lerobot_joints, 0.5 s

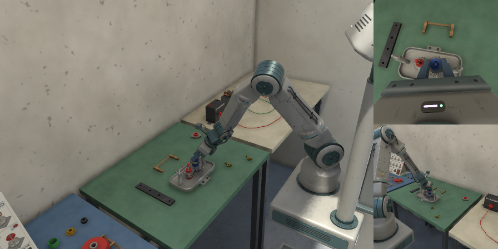R joints -43 32 -34 127 137 20 52, 581 131 99, 62 15 -77, 24 -97 1, 31. Torso joints 559. Base. Camera -165 1069 970, 55 -67 -50, -79 -60 -7
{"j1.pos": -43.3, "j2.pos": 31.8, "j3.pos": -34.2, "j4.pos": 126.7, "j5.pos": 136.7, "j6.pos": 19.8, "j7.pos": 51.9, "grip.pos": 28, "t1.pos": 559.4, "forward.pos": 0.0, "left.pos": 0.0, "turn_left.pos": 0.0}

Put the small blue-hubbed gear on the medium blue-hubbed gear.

{"j1.pos": -43.0, "j2.pos": 34.1, "j3.pos": -34.0, "j4.pos": 126.6, "j5.pos": 137.7, "j6.pos": 21.5, "j7.pos": 51.8, "grip.pos": 0, "t1.pos": 559.4, "forward.pos": 0.0, "left.pos": 0.0, "turn_left.pos": 0.0}
